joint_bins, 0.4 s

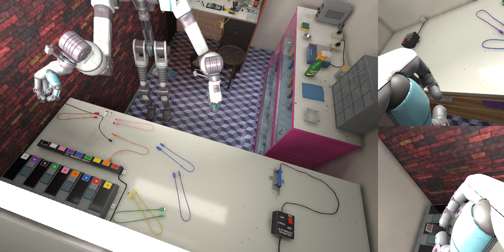R joints 62 -1 -12 92 -38 -113 113, 840 -232 471, 78 -6 -62, -25 -94 -23, 2, tips 24 41 133, 27 72 135, 9 56 78. L joints 24 31 11 113 21 -97 18, 621 481 200, 0 1 -100, -94 -34 0, 2, tips 24 -42 133, 27 -75 135, 9 -54 93. Torso joints 567. Base. Camera 1285 329 1102, -50 2 -86, -4 100 5

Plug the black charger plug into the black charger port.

105 139 134 126 131 124 115 0 128 128 128 128 128 128 128 128 128 128 128 128 128 128 128 128 5 128 128 128 128 128 128 128 128 128 128 128 128 128
